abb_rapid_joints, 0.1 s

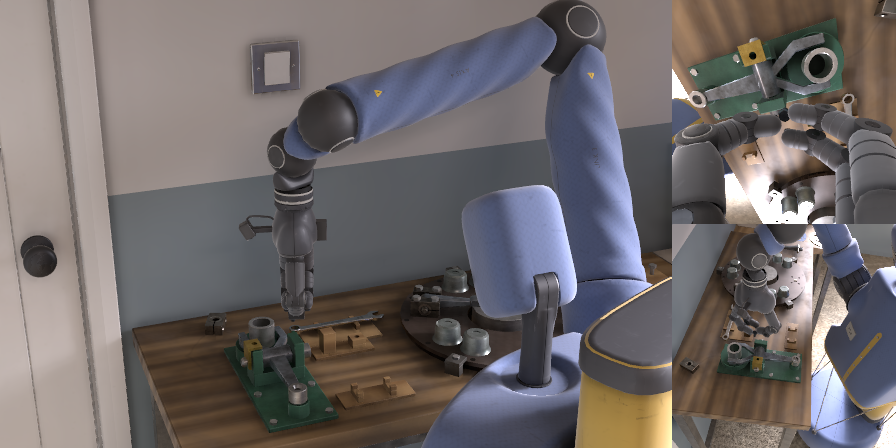R joints 151 26 -113 120 -65 51 -133, 534 -43 109, -3 3 -100, 73 -68 -4, 3, tips 0 -15 159, 15 13 161, -15 8 159. Torso joints 315. Camera -589 951 877, 67 -64 -38, -70 -72 -1
MoveAbsJ [150.5,26.3,-113.2,120.1,-65.2,50.7,-132.6], vmax, fine, tool0;
g_MoveTo 2.9;
Set_thumb [0.0,-14.5,158.6];
Set_index [15.2,13.5,161.1];
Set_middle [-15.2,8.4,158.8];
Set_torso [314.7];

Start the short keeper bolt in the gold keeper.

MoveAbsJ [149.0,23.1,-111.6,117.6,-63.2,50.9,-133.3], vmax, fine, tool0;
g_MoveTo 0.0;
Set_thumb [0.0,-11.9,156.9];
Set_index [15.2,8.1,158.6];
Set_torso [313.6];
